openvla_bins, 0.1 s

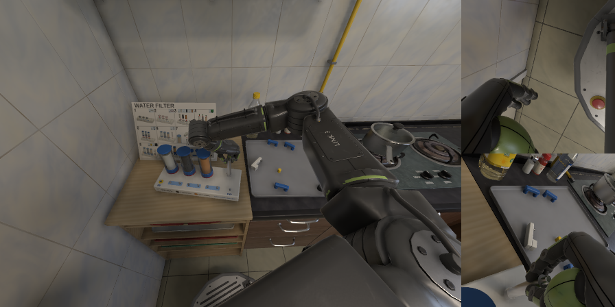R -12 29 649, 1 71 71, 84 -39 38, 5, tips 15 37 124, 23 52 124, 6 63 126, -10 41 57, -21 41 52. L -235 805 545, 54 84 2, 69 -43 -58, 96, tips 15 12 123, 21 -106 124, 4 -106 125, -13 -107 122, -28 -104 102. Base. Head -25 45. Camera 1447, 0 -71 -71

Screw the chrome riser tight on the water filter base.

128 128 128 128 128 128 0 128 130 126 128 127 127 128 127 127 128 128 128 128 128 128 128 128 128 128 128 128 255 128 128 128 128 128 128 128 128 128 128 128 128 128 128 128 128 128 128 128 128
